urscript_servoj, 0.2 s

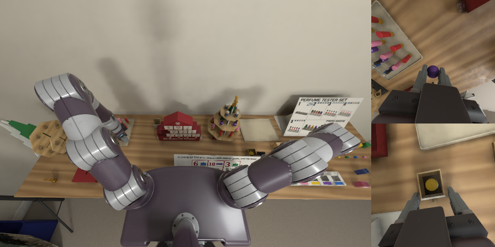R joints 66 51 31 104 -56 -28 -11, 274 -454 27, 42 1 -91, 1 -100 0, 72. L joints 33 36 14 112 0 19 -78, 356 380 150, -1 -1 -100, -71 -71 1, 30. Torso joints 791. Base. Head 0 57. Camera 12 -1 854, 54 0 -84, 0 -100 0
servoj([1.1513, 0.8845, 0.5419, 1.8197, -0.9789, -0.4877, -0.1987]) # right
rq_move(60) # right
servoj([0.5788, 0.6240, 0.2371, 1.9623, 0.0066, 0.3260, -1.3694]) # left
rq_move(174) # left
set_torso([0.791])
set_base([0.000, 0.000, 0.0000])
set_head([-0.0013, 0.9941])

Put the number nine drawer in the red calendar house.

servoj([1.1515, 0.8854, 0.5391, 1.8195, -0.9830, -0.4852, -0.1941]) # right
rq_move(168) # right
rq_move(255) # left
set_base([0.000, 0.000, 0.0001])
